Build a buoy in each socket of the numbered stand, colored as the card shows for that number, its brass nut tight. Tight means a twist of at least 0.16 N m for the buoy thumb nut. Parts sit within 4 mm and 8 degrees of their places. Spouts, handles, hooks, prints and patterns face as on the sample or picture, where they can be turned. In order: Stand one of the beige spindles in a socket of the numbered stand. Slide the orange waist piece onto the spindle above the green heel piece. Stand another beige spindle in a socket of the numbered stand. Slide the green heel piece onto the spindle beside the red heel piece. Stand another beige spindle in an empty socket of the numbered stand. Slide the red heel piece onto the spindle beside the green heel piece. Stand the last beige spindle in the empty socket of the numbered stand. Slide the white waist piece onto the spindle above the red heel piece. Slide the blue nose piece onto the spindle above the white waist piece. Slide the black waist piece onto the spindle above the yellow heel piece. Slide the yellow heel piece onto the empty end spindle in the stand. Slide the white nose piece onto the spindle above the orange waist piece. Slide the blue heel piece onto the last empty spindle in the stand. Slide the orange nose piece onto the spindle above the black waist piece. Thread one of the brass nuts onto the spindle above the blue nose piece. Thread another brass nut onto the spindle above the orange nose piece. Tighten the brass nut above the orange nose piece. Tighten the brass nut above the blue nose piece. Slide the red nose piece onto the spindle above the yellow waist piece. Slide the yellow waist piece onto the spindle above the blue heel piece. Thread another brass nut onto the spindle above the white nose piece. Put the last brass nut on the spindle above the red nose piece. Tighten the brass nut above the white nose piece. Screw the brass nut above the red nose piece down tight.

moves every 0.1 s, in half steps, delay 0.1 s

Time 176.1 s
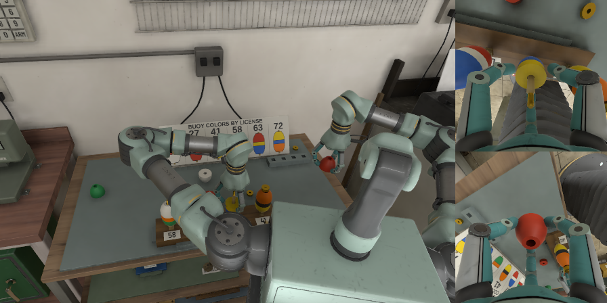C539 R596663440501600500431501428048t500468646i528516646m472516646e653611399 L512683414500600500559500581066t500542646i535480646m465480646e444618401

L541420573500462500500t500489501i490506501m510506501
L555444596500460500500t500488500i490506500
L561480609501460502500t500492500i493504500m507504500
L562506613501460502500t500490497i488507496m511506496
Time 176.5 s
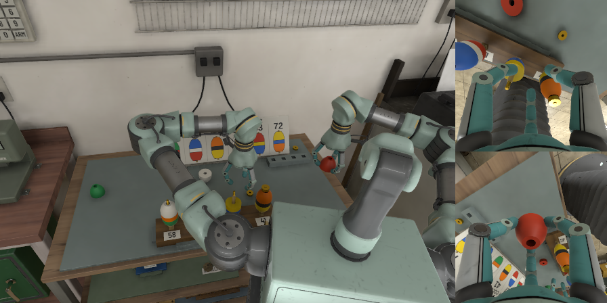C539 R596663440501600500431501428048t500468646i528516646m472516646e653611399 L519671428500600499538501593050t500533647i529484647m472484647e450611406

L555544600501460502500t500497500i497502500m503502500
L547574584502460499500t500493498i491505497m509505497
L534602559502460499500t500483494i480511490m520512490
L520612540503462500500t500498499i496502499m503502499
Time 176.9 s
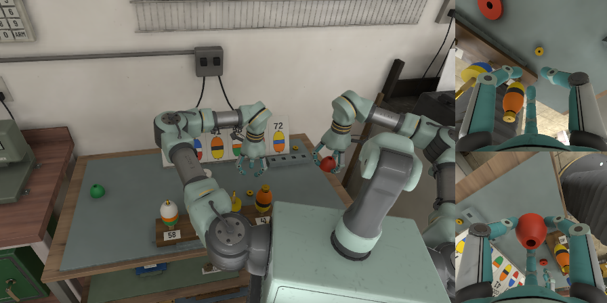C539 R596663440501600500431501428048t500468646i528516646m472516646e653611399 L529679445500600499514501599031t500525645i520489645m480489645e464614415

L511604519503466500500t500506503i507496504m492496504
L505582507503472500500
L503552500502482499500i508495503
L502530499502490499500m497498501
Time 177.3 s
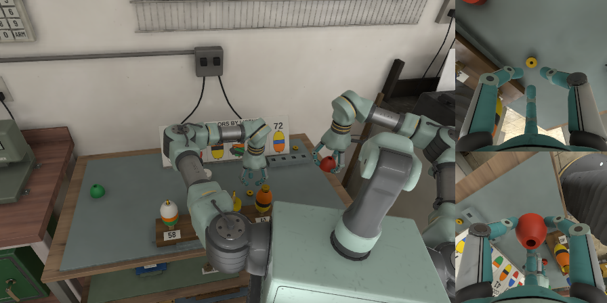C539 R596663440501600500431501428048t500468646i528516646m472516646e653611399 L531697450500600499493501600035t500526647i521488647m478488646e469627418

hold
L500504497
hold
hold
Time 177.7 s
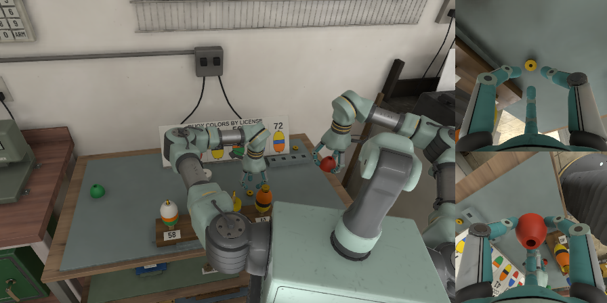C539 R596663440500600500431501428048t500468646i528516646m472516646e653611399 L531700450500600500491500600038t500527647i523486647m477487647e469630418

hold
L499496498
hold
L499496498
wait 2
L500516497
L500536497
L498558497
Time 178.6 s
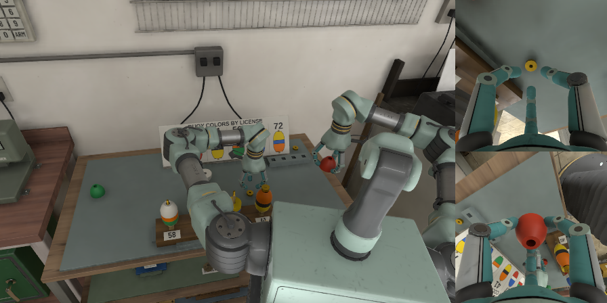C539 R596663440500600500431501428048t500468646i528516646m472516646e653611399 L531700450500600500491500600038t500527647i523486647m476487647e469630418

L499560498
L499552498
L500534497t500495500i496502500m504502500
L500516497500498500500t500494500i496503500m505503500
